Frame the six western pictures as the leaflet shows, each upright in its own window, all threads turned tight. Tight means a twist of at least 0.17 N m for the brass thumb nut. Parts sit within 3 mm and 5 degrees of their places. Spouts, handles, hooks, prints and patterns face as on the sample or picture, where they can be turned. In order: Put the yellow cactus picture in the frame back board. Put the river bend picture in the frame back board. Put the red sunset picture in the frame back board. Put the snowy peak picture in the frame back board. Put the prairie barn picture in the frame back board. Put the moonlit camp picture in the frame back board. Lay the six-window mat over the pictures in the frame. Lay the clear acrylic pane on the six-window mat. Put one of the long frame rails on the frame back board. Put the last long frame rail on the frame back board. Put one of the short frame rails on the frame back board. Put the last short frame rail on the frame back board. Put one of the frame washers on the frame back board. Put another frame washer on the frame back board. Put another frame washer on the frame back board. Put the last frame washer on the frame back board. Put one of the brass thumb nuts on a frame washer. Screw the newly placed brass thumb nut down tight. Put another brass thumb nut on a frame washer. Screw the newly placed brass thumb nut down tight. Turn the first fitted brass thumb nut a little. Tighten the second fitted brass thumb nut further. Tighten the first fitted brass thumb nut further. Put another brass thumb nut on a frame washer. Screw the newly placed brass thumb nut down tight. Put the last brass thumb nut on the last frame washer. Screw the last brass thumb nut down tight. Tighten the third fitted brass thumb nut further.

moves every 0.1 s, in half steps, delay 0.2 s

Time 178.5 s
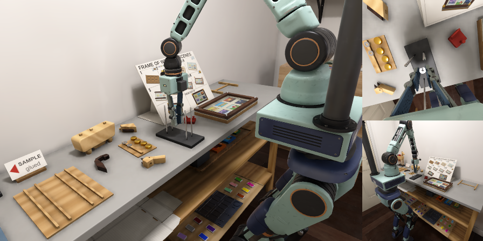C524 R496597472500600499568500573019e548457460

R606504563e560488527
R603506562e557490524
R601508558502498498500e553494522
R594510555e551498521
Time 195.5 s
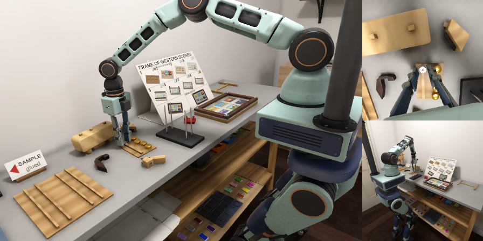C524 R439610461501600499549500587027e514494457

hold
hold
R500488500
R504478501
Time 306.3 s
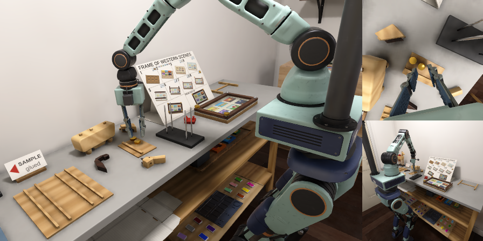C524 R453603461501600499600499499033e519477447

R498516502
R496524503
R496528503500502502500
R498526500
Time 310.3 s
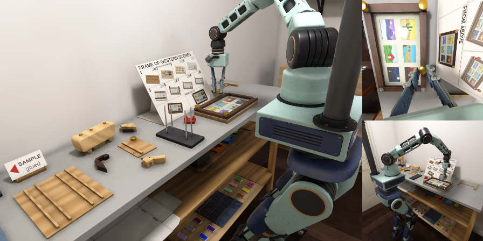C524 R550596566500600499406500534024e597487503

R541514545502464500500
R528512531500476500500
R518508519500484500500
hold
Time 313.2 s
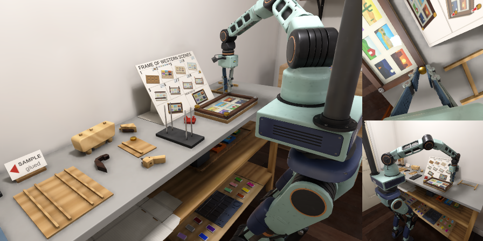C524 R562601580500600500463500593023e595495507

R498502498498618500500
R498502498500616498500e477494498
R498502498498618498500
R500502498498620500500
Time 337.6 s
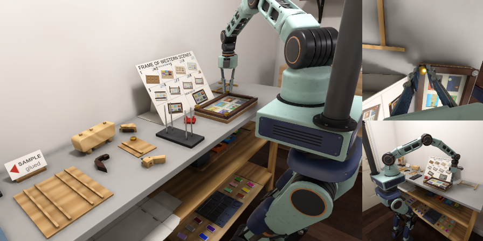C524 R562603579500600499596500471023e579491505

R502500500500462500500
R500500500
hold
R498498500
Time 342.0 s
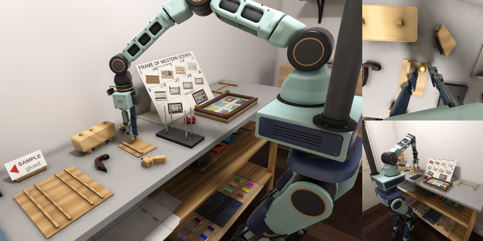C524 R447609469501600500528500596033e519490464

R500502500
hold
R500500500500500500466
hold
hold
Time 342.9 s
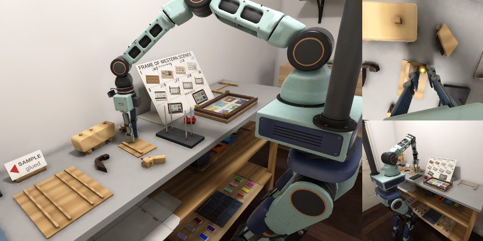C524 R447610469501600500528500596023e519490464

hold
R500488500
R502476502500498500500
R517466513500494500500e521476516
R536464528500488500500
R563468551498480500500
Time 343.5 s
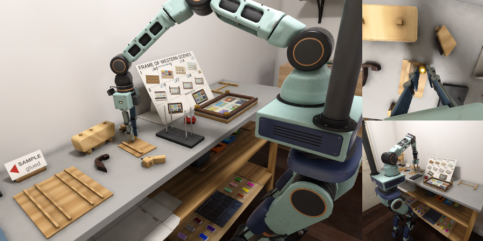C524 R447608469501600500527500596023e520489464

R582476566498474498500
R594480576500470498500
R598480577500468498500
R600482575500468498500
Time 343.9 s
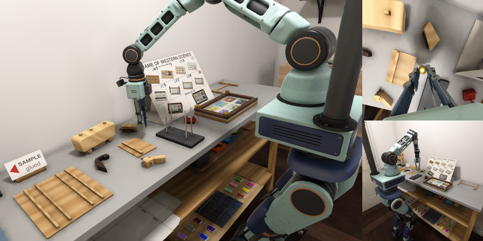C524 R460601479500600500513500599023e531480472

R603484570500466498500
R608490563500466500500e586474534
R613494556500466500500
R617496557500466498500
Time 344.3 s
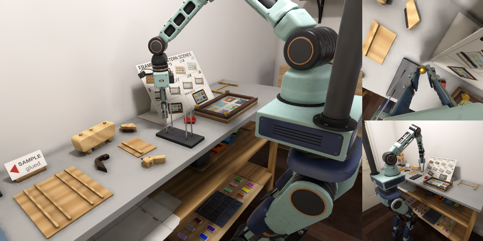C524 R485597496500600500485500599023e553470482

R615496557500464498500
R614496555500464498500
R614496555500466498500
R614498555500464498500
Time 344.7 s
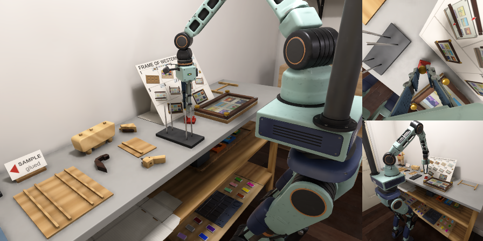C524 R507596507500600500462500593023e567466485

R613498556500464500500e588500512
R615498557500464500500e591504509
R614500555500464498500e584508504
R615500557500464498500e582510503
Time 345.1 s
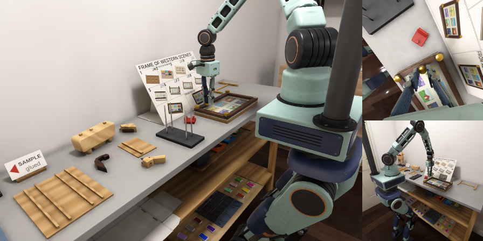C524 R532595519500600499439500579023e586464487

R613500558500466500500e580514501
R615502557500466500500e579518497
R614502555502464500500e577522496
R610502554502464500500
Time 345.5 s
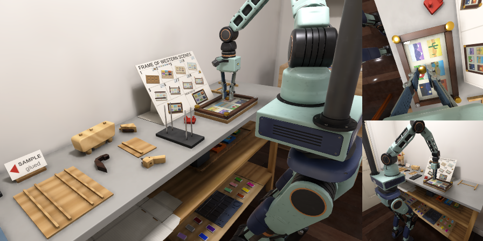C524 R556595532500600499420501561023e605467488

R604502553502466498500
R586508545502472498500
R568514534500480500500
R545514522500486500500
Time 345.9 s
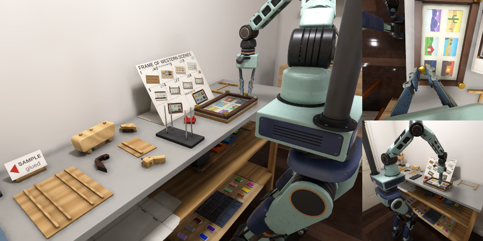C524 R583596545500600499406500535023e623473487

R527508515502490498500
R511504506502496498500
hold
hold
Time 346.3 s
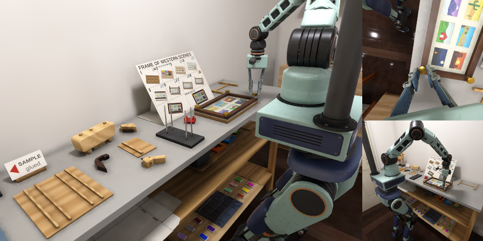C524 R592598549500600499404500526023e627477488

hold
R501500506
R502502512
R503504514
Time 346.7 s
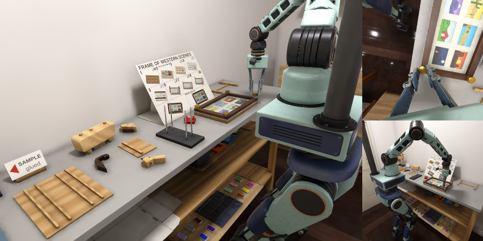C524 R592598549500600499403500526023e627477488

R502506512
R503504507
R502504502
R500506500
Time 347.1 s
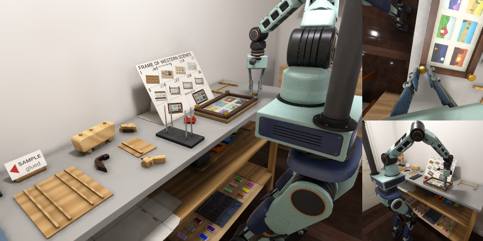C524 R593599552500600499404500526023e627479490

R500508500
R500508500
R500506500
hold
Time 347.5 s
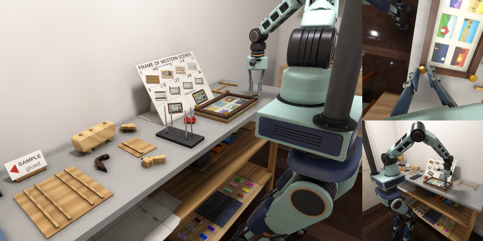C524 R593601552500600499404500526023e627479490

hold
R500500500500538500500
R500500500500578500500e482486499
R500500500500600500500
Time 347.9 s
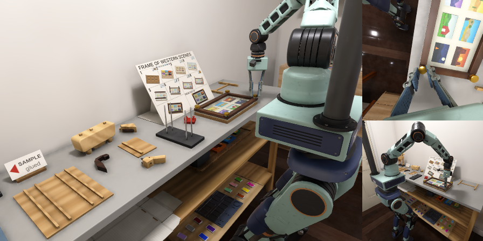C524 R593601552500600499407500537023e626479490

R500500500500612500500
R498500500500616500500
R498500500500618500500
R498500500500618500500
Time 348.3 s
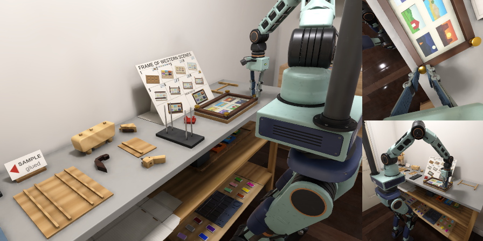C524 R593601552500600499463501593023e619475490

R498500500500620498500e462484501
R498500500500618498500
R498500500500618500500
R498500500500616500500
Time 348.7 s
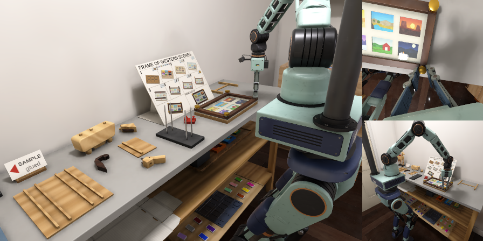C524 R593601551500600499540501592023e612472491

R498500500500618500500
R498500500500618500500
R498500500500618500500
R498500500500618500500
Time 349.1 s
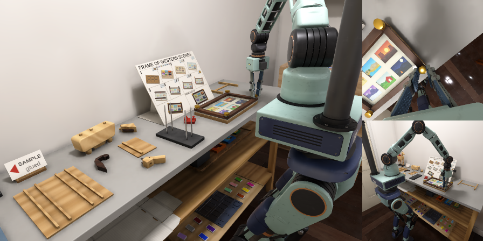C524 R593601551500600499596501527023e603469491

R498500500500616498500e462498501
R498500502500616498500
R498500502500618500500
R498500502500618500500
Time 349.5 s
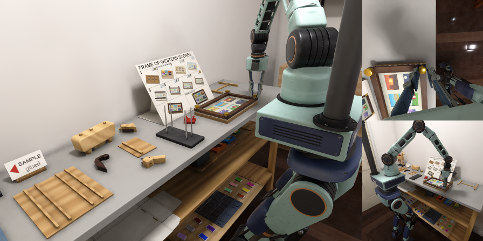C524 R593602551500600499574499433023e592468491

R498500500500616500500
R498500500500618500500
R500500500500618498500
R500500500500618498500
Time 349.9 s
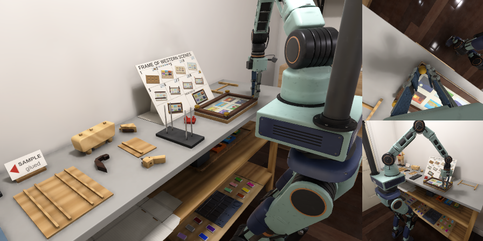C524 R593602551499600499505499400023e585468491

R500500500500614500500
R500500500500604500500e467510500
R498500500500582498510
R498500500500516498500
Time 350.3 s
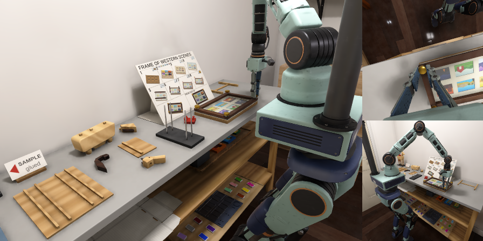C524 R593602552499600499427499432023e575470491

R498500498500446500500
R504500499500404500500
R502500500500386500500
R500500500500380500500
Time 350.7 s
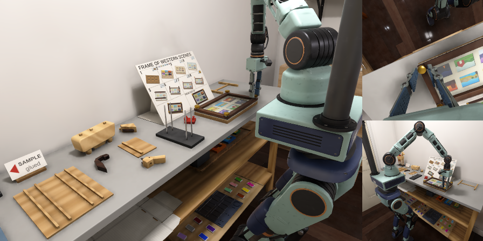C524 R593602552500600499429500429033e574471491

R502500498500382500500e549492501
R502500498498382500500
R500500500498382500500
R500500500500382500500
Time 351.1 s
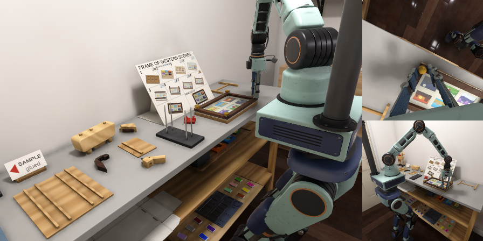C524 R593602551500600499511499401033e583469491

R502500500500382502500
R502500500500382502500
R500500500500384500500e547502499
R498500500500382500500
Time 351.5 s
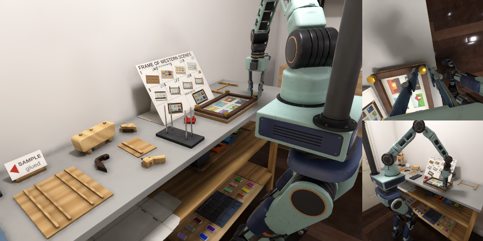C524 R593602551500600499590500456033e594468491

R500500500500384500500
R502502500500384500500
R500502500500384500500
R500500502500384500500
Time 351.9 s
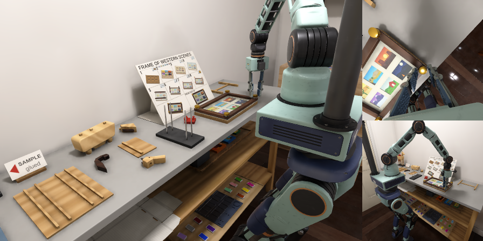C524 R593602551500600499594500533033e601469491

R500498502500384500500
R500500500498380500500e549518499
R500500500498382500500
R502500500500382500500
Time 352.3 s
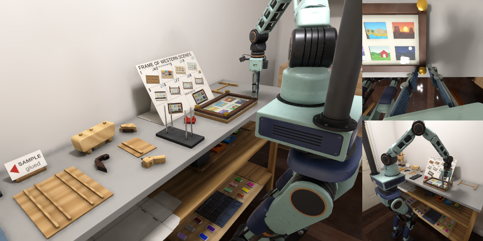C524 R593601552500600499534501594033e610471491

R500500500500382500500
R500502498500382500500
R500502500500386502500e542524498
R500500500500394502500
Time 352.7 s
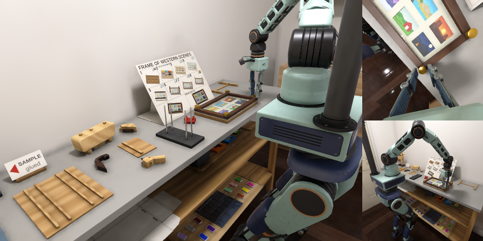C524 R593601552500600499448501585034e619475491

R500500500500418500466
R498500498500484500500
R500500500500556500500
R500500500500598500500e474482501
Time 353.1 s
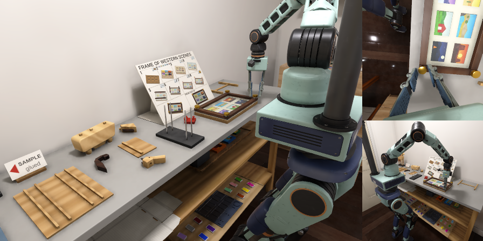C524 R593601552500600499406500534032e627479490

R500500500500614500500
R500500500500616500500
R500500500500618500500
R500500500500620500500
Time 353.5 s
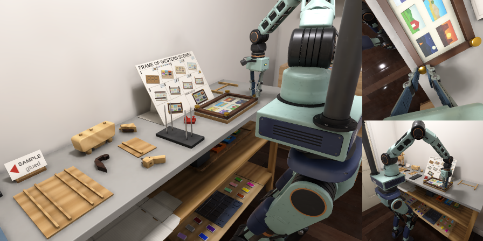C524 R593602552500600499453500588023e621476490

R498500500500618498500
R498500500500618498500e462488503
R500500500500618500500
R500500500500616500500
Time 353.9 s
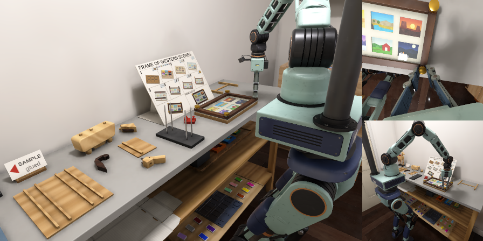C524 R593602552500600499540501592023e612472491

R500500500500618500500
R500500500500618500500
R498500500500618500500
R498500500500618500500
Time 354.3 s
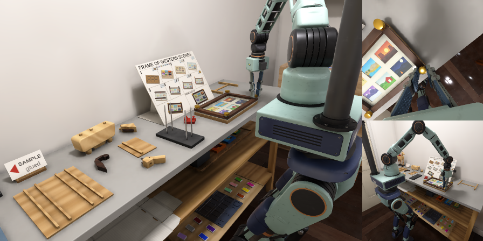C524 R593602551500600499596500526023e604469491

R500500500500618500500
R500500500500618500500
R500500500500618500500
R500500500500620500500e464502501
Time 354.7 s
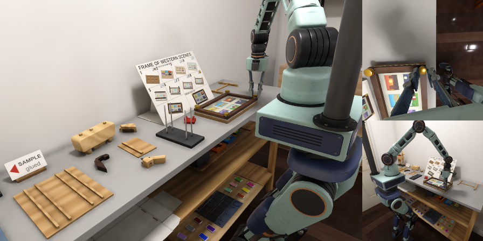C524 R593602551500600499581500442023e594468491

R500500500500618500500
R500500500500618500500
R500500500500618500500
R500500500498618498500
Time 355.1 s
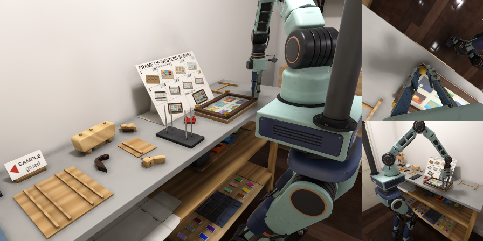C524 R593602551500600499505499400023e585468491

R500500500498614498500
R500500500500606498500
R500500500500590500500e473508499
R500500500500554500500
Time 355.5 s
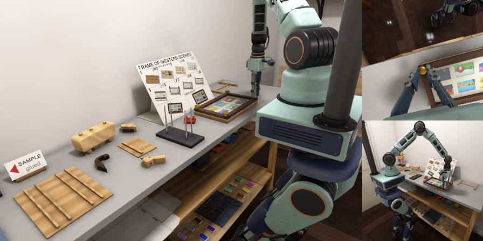C524 R593602551500600499426499432023e575470492

hold
hold
R498500500500462500510
R498500500500422500500
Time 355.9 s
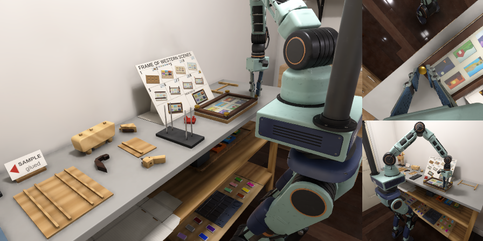C524 R593602551500600499408499460023e572472492

R500500500500398500500
R502500500500388500500
R502500500500382500500
R500500500500382500500e549490499
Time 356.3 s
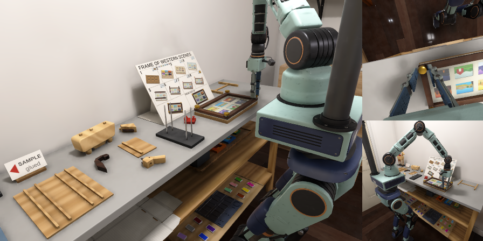C524 R593602551500600499447499415033e576470492

R500500500500382500500
R500500500500384502500
R500500500500382502500
R502500500500382500500
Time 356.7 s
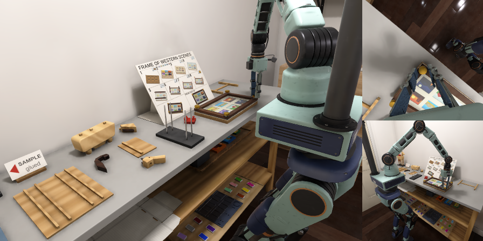C524 R593602552500600499533499405033e586469491

R500500500500382500500
R500500500500382500500
R500500500500384500500
R500500498500382500500e547508499
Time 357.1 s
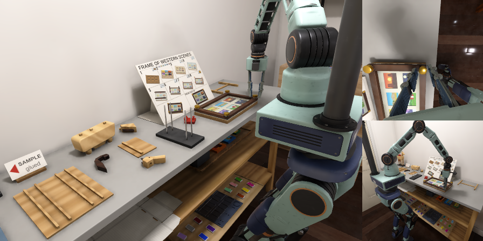C524 R593602552500600499594500467034e595468491

R500500500498382500500
R502500500498384500500
R500500500500384500500
R500500500500382502500
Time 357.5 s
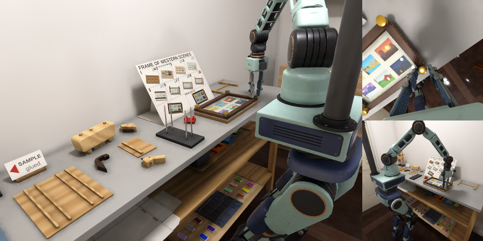C524 R593602552500600499585500553034e604470491

R500500500500384502500
R500500500500382500500e547518499
R500500500500382500500
R500502502500382500500
